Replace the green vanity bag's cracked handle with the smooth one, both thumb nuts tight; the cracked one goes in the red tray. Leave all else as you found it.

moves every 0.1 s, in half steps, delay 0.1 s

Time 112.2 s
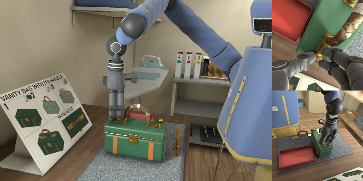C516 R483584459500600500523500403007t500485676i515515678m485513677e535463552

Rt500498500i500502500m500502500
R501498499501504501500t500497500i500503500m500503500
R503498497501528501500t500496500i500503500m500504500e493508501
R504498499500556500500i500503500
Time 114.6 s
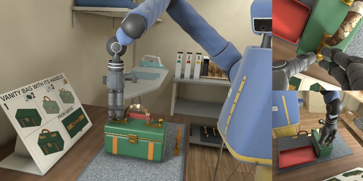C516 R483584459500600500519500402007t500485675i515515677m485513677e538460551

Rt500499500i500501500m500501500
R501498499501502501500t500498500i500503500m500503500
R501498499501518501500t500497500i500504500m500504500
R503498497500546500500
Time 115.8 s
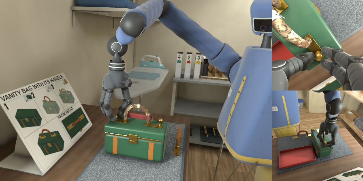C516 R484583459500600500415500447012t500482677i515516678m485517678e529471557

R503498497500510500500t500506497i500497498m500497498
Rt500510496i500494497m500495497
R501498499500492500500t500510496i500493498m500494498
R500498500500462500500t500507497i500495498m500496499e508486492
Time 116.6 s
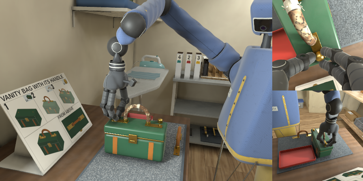C516 R483584459500600500447500415007t500485676i515515677m485514677e531469555

R499498499499402501500t500510496e524470482
R499498499499412501500
R500498500500426500500t500507497i500494498m500496498
R501498499500456500500t500502499i500498499m500498499
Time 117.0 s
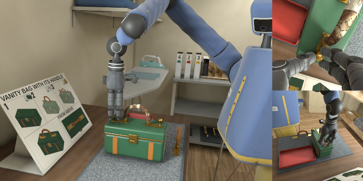C516 R483584459500600500514500401007t500485675i515515677m485514677e536461552

Rt500499500i500501500m500501500
Rt500498500i500502500m500502500
Rt500497500i500503500m500503500
hold
Ri500502500m500502500
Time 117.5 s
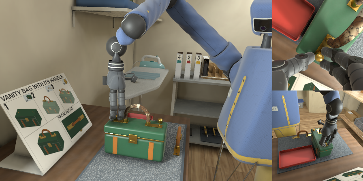C516 R483584459500600500526500404013t500482676i515517677m485516677e538460551

R501498499501506501500
R501498499500532500500e490510501
R504498499500562500500
R504498499500582500500t500499500m500501500
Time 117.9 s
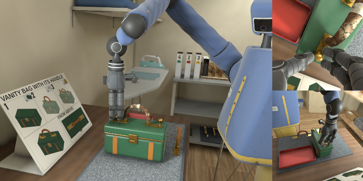C516 R483583459500600500509500400015t500481676i515519677m485518677e537461551

R504498499500594500500t500498501i500501501m500502501e473536516
R504498499501598499500
R504496496501598499500t500501501i500499501m500500501e475536511
R504498496500590500500t500504500i500495500m500496501
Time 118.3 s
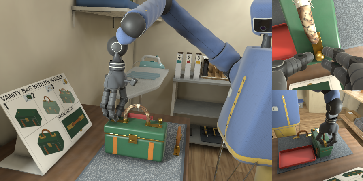C516 R483583459500600500441500419018t500479676i515520678m485519678e532468555

R504498496500576500500t500505500i500494500e480528506
R504500496500548500500t500505500i500498500m500495500
R503498497500518500500t500502499i500497499m500498499
R501498499500504500500t500506497i500494497m500496498
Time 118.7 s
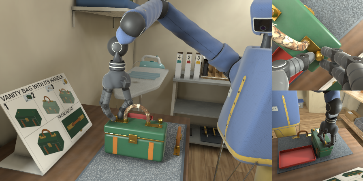C516 R484583459500600500410500456010t500483677i515516679m485515678e528473557

Rt500507497i500493497
R501498499500474500500t500508497i500492497m500495498
R501498499500442500500e511482489
R500498500501420501500t500508497
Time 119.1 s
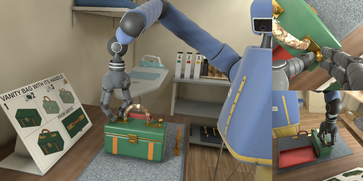C516 R484584459500600500417500444008t500484676i515515678m485513677e528473557

R500496500501408501500t500509496i500491497m500495498
R500498500500402500500t500511496i500490497m500494498e523470483
R500498500500402500500
R499498499499408501500
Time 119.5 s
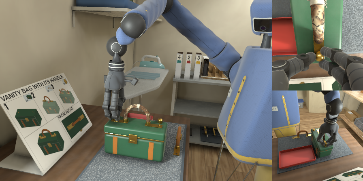C516 R483584459500600500474500403007t500485676i515515678m485513677e533466554

R500498497499418501500t500509496e521474482
R501498499501444501500t500505498i500495498m500497499
Rt500499500i500501500m500501500
R501498499t500499500i500502500m500502500
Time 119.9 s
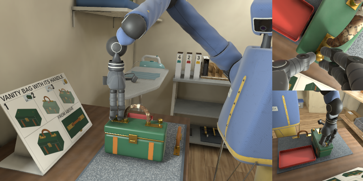C516 R483584459500600500525500403007t500485676i515515678m485513677e538460550

Rt500498500i500503500m500503500
R503498500500520500500t500497500i500504500m500504500
R504498499500552500500t500496500m500504500
R504498499500576500500m500503500
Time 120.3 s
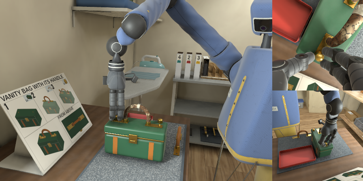C516 R483583459500600500513500401014t500482676i515519678m485517677e538460551

R504498499500590500500e472534517
R504498499500596500500t500499500
R503498497500596500500t500499500m500501500e475536511
R504500496501592499500t500504500i500494499m500496500
